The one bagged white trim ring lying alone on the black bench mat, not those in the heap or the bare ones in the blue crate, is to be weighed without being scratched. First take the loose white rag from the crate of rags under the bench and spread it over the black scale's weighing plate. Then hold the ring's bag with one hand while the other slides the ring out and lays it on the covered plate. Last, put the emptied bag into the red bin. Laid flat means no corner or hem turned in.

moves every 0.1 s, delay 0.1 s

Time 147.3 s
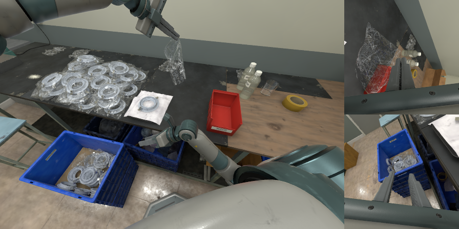C550 R461649325422562510547547575036e575653283 L512549404567561542552421533002e412513311

R490540480500497491500 L567495469501511499500
R493529485500498494500 L566495468501512499500
R496516491 L565495468500511499500
L564496469500511499500
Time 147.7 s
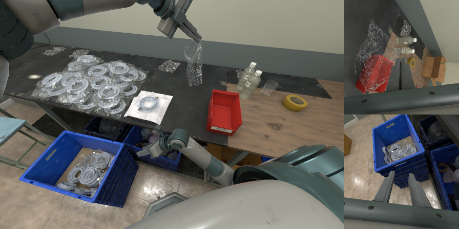C550 R458660319427568508549543576036e573655279 L534547394572561533555421526002e424512313

R499501498500499499500 L560497471501510499500
L554498474501509499500
L547498476501507499500
R499499499500500500500 L542500479500506500500
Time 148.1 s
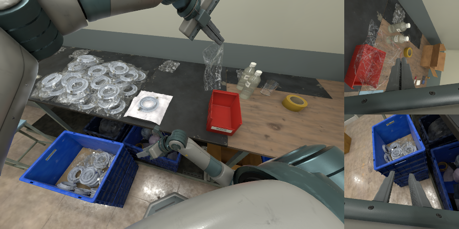C550 R457661319428569508549542576036e572654280 L553547386576560526557420519002e436513315

L539505480500506500500
L536511481500506500500
L529521484
L521529488500503500500
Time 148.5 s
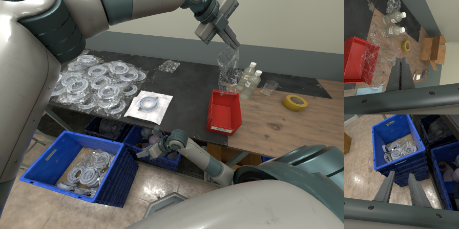C550 R457661319428569508549543576036e572655280 L566550380577560521558420516002e445516316

L512536492
L506539494500502501500
L502540496
L502539496
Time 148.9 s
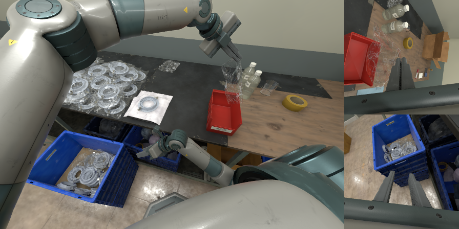C550 R457661319428569508549543576036e572655280 L569563378577561519559421515002e446522318

L501535496500501501500
L501528497
L500517497
L500508498
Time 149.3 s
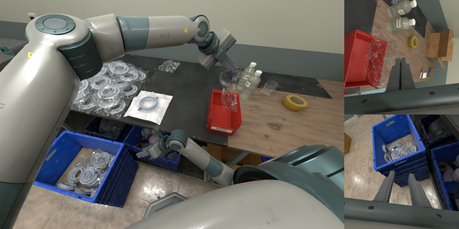C550 R457661319428569508549543576036e572655280 L570574378577561518560421515002e446527319

hold
L499499498
hold
hold
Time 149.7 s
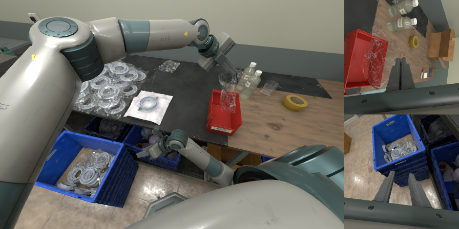C550 R457661319428569508549543576036e572655280 L570575378577562518560421515002e446528320

hold
hold
L498498498
R500499500
hold
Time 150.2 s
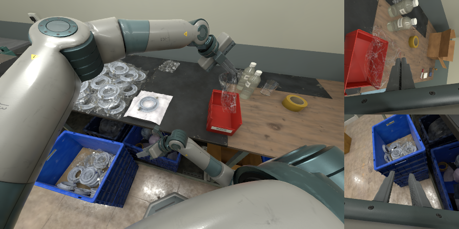C550 R457661319428569508549543576036e572655280 L570574378577562518560421515002e446527320

hold
R499500499
hold
hold
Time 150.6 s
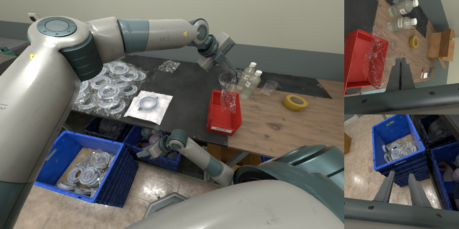C550 R457661319428569508549543576036e572654280 L570574378577562518560421515002e446527320

hold
Le501507502
Le499518504
Le498525505
Le499531506
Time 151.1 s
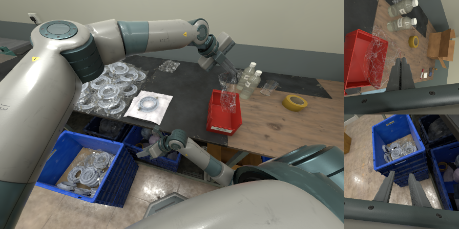C550 R457661319428569508549543576036e572654280 L570574377577562518560421514002e445531320

Le499534505
Le500537504
Le502537503
L500501498e504535502
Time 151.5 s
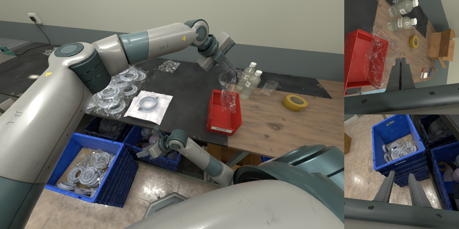C550 R457661319428569508549543576036e572654280 L570574377577562518560421514002e445542322

L500507496500499500500e504528502
L501516494500499501500e502522501
L502524491500498501500
L503529490500498501500
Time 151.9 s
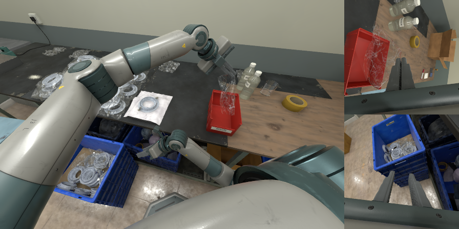C550 R457661319428569508549543576036e572655279 L570579376576562519560422515002e446551322

L503532489500497502500
L503533489500497502500
L502534490500497502500
L502533490500497502500
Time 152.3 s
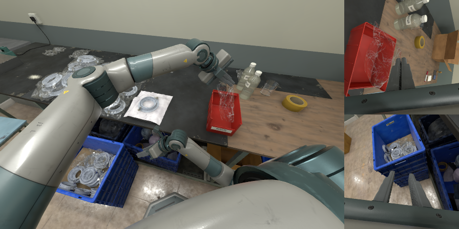C550 R457661319428569508549543576036e572655280 L571591373574564521561423518002e445555322

L502533491499496503500
L502534491499495504500
L502534492499494504500e507514499
L501534493499494504500
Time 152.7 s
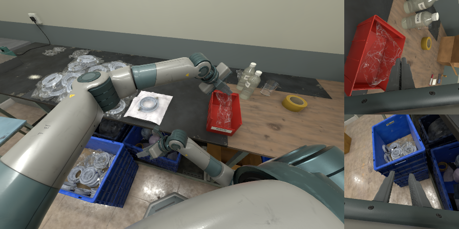C550 R457661319428569508549543576036e572655280 L572602371571566525563425522002e446558322

L501534493499493504500
L501534493498493504500
L501535493498493504500
L501534493498493504500
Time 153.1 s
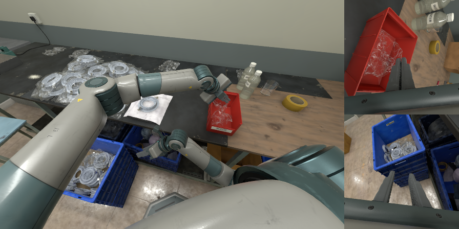C550 R457661319428569508549543576036e572654280 L573614369566570529564428528002e449563321

L500530494499494504500
L500524494499495504500
L500514496
hold
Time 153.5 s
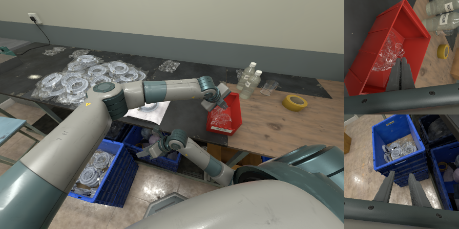C550 R457661319428569508549543576036e572655280 L573623368561573531565431533002e451566321

hold
hold
hold
L499498499500500500520
hold
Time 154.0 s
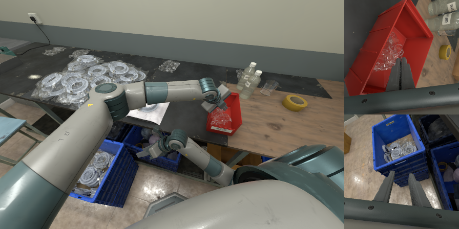C550 R457661319428569508549543576036e572655280 L573623368561573531565432534004e452566321

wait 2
L499499498
hold
L499498498
L496491497
L492482496501500499500
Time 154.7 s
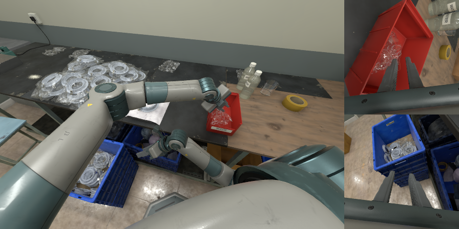C550 R457661319428569508549543576036e572655280 L573623368560573531565432534022e451566321

L487471494
L484463492502500498518e477481503
L481457492503501498500e474476503
L478456492504501498500e471476502
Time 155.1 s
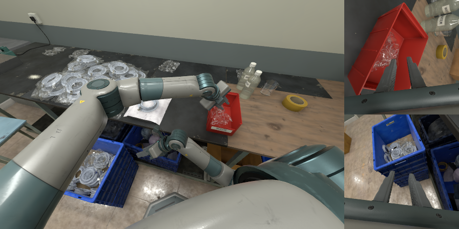C550 R457661319428569508549543576036e572654280 L569614366561572533564430533040e444560322

L473453495507503498500e466474501
L467449496510504498500
L462445498513506498500
L458443499515507498500
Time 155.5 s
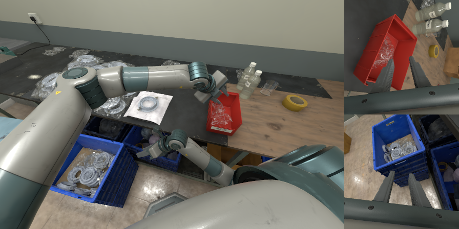C550 R457660319428569508549543576036e572655280 L560598365564567537563426524040e431551322

L458445499516507499500e449474491
L461449499515506499500e455475490
L469458499512505499500e462479490
L477469499509504499500e473486492
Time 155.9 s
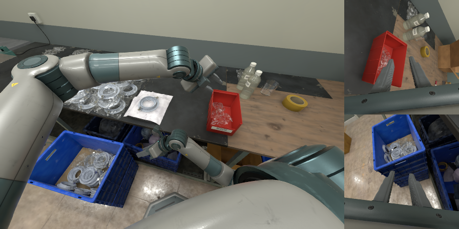C550 R457661319428569508549543576036e573654280 L546580365568559543563423506040e416543319

L486482499e484493495
R500499499 Le491496497
hold
hold
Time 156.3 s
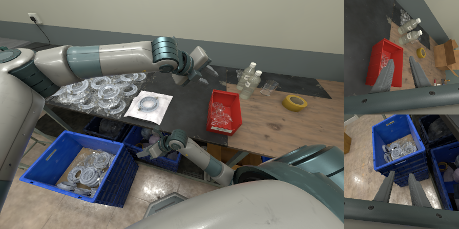C550 R457661319428569508549543576036e573655280 L542574366570556545563422500040e412540317

hold
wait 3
L500500499
hold
hold
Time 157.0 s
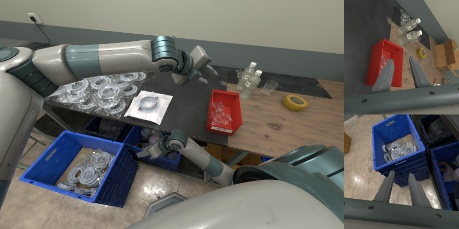C550 R457661319428569508549543576036e572654280 L542575366570556545563422500040e412540317

L500499498
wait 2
L495491498503501500500
L491481498505502500500
L483466497508503500500
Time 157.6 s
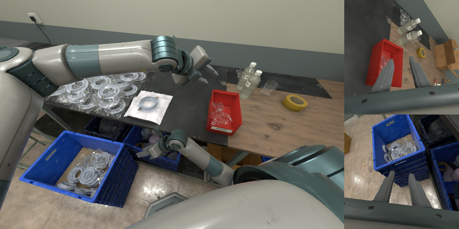C550 R457661319428569508549543576036e572654280 L541572366570555546563422497040e411539317

L478454496510504499500e475477488
L473445495513504499500e470471484
L471440495515505499500e467469481
L470437495515505500500
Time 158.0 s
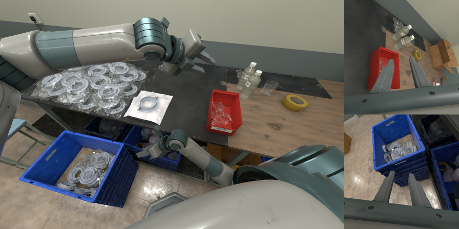C550 R457660319428569508549543576036e573654280 L533556365572548549562423484040e402531312

L470436495515505500500
L469436495515505500500e470473477
L470437495515505499500e469475475
L471440495514505499500e472477476
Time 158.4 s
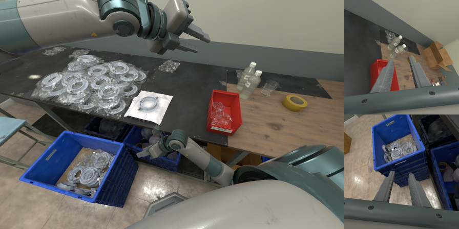C550 R458661319428569508549543576036e573654280 L523535364575539553560427467040e391521305

L474445495513505499500e476481478
L479456496511504500500
L485468497508503500500
L492482498
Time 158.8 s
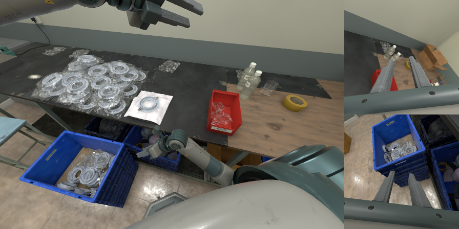C550 R458661319428569508549543576036e573654280 L515519363578532554558432455040e385515298

hold
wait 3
L500499498
R500500499 L500500498
R500502499e499503501 L500502498e500504500
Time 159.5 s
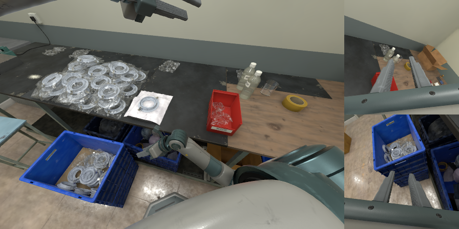C550 R458661319428569508549543576036e573654280 L514517363579531554558433454040e384515298

R500506499e499507501 L500506498e500508500
R500510499e499512501 L500510499e500512500
R500514499e499516501 L501514499e500516500
R500518499e499519501 L501518499e500520500
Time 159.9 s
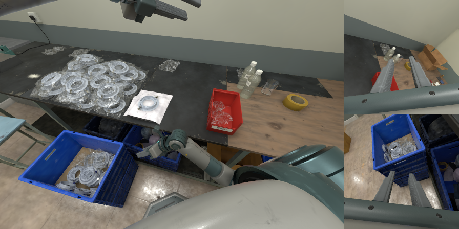C550 R457661319428569508549543576036e573655280 L514517363579531554558433454040e384515297

R500522499e499523501 L501522498e500524501
R500526499e500525500 L500526498e499528501
R500530499e501526499 L500530498e499531501
R500530499e501526499 L500530499e499531501
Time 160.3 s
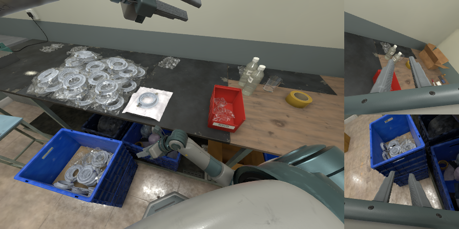C550 R457661319428569508549543576036e573655279 L514518363579531554558433454040e384515298

R501529499e501526500 L500529499e499530501
R501526500e500526501 L500526499e499529501
R500525500e499526501 L500525498e500528500
R500525500e499526501 L500525498e500527500
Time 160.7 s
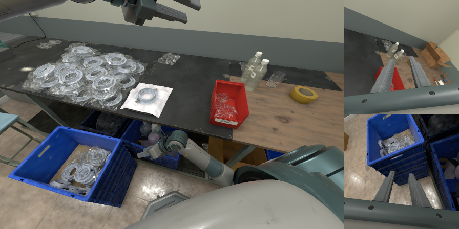C550 R458662319428569508549543576036e573655279 L514519363579531554558433454040e384516298

R500525499e499526501 L500526498e500527500
R500526499e500526501 L500526498e500528500
R500525499e499526501 L501525498e500528500
R500526499e500526501 L501526499e500528501
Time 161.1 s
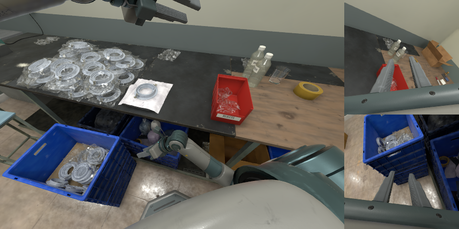C550 R458663319428569508549543576036e573655279 L514519363579531554558433454040e383516298

R500525499e499526501 L501525499e500527500
R500525499e499526501 L500525499e500527500
R500524499e499526502 L500524498e500527500
R500526499e500526501 L500526498e499528500
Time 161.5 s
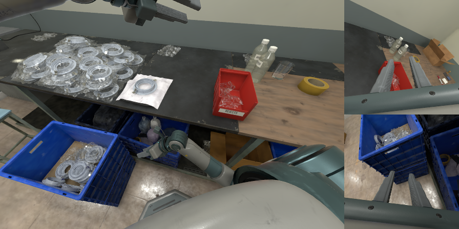C550 R458662319428569508549543576036e573655279 L514519363579531554558433454040e384516298

R500526499e500526501 L500526498e499528500
R500526499e500526501 L500526499e500528500
R500525499e499526501 L500525499e500528500
R500525500e499526501 L500525499e500527500
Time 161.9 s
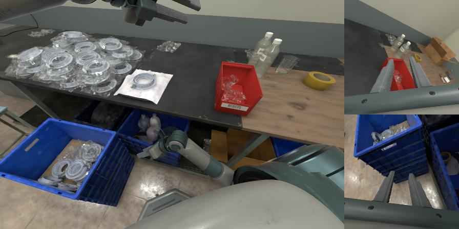C550 R458663319428569508549543576036e573655279 L514519363579531554558433454040e383516298

R500525500e499526501 L501525498e500527500
R500525500e499526501 L501525498e500527500
R500524499e499526501 L500524498e500527500
R500524499e499526501 L500524499e500527500
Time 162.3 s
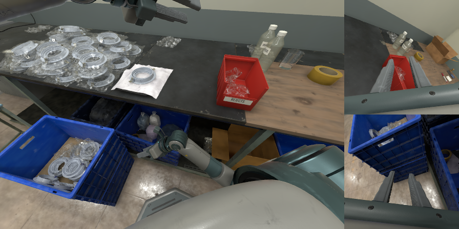C550 R457663320428569508549543576036e573655279 L514519363579531554558433454040e383516298

R500526499e500526501 L500526499e499528500
R500526499e500526501 L500526499e500528500
R500525499e500526501 L500525499e500527500
R500525499e499526501 L500525499e500527500
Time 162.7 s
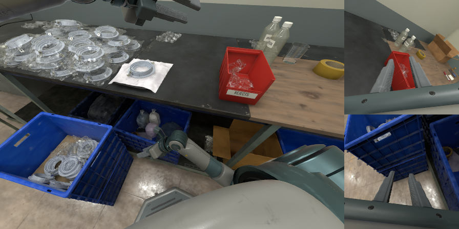C550 R457663319428569508549543576036e573655279 L514519363579531554558433454040e383516298

R500524500e499526501 L500524499e500527500
R500525500e499526501 L500525498e500527500
R500525500e500526501 L500525499e500527500
R500526499e500526501 L501526498e500527500
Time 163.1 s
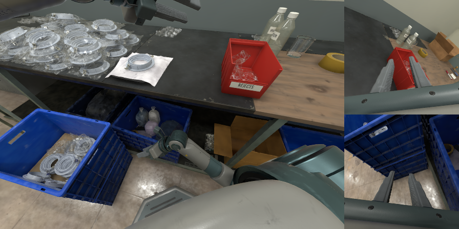C550 R457662320428569508549543576036e573655279 L514519363579531554558433454040e383516298

R500525499e500526501 L501525499e500527500
R500525499e500526501 L501525499e500528501
R500525499e500526501 L500525499e500528500
R500525499e499527501 L500525499e499528500
